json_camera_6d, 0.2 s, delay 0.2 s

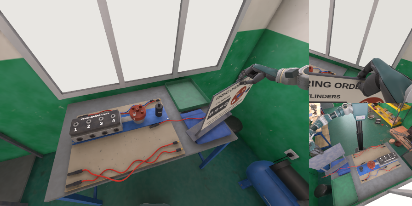R 429 -112 607, -49 39 78, -20 -92 33, 0, tips 8 35 122, 20 49 125, 6 50 124, -10 43 56, -22 42 51. Base. Camera 816, 0 -68 -74
{"arm": {"position": [0.429, -0.112, 0.607], "rotation": [-0.849, -0.004, -0.528, -0.201, -0.922, 0.330], "gripper": 0.000, "thumb": [0.008, 0.035, 0.122], "index": [0.020, 0.049, 0.125], "middle": [0.006, 0.050, 0.124], "ring": [-0.010, 0.043, 0.056], "little": [-0.022, 0.042, 0.051]}, "base": [0.000, 0.000, 0.000]}

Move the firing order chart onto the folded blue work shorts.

{"arm": {"position": [0.427, -0.119, 0.630], "rotation": [-0.851, -0.008, -0.526, -0.200, -0.920, 0.337], "gripper": 0.000, "thumb": [0.018, 0.059, 0.113], "index": [0.019, 0.033, 0.118], "middle": [0.004, 0.031, 0.111], "ring": [-0.010, 0.043, 0.056], "little": [-0.021, 0.041, 0.051]}, "base": [0.000, 0.000, -0.001]}
